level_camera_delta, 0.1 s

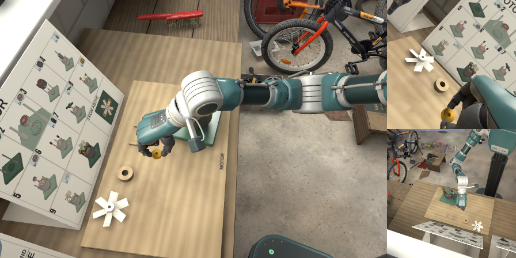R -76 641 363, 0 100 0, -100 0 -9, 10, tips 15 29 124, 15 64 126, 6 44 65, -10 41 57, -22 41 52. Camera 721, 2 83 56, 100 -3 0

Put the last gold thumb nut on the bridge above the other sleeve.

R530464533500500499490t501508498i501492498m500500499r499500500l500500499
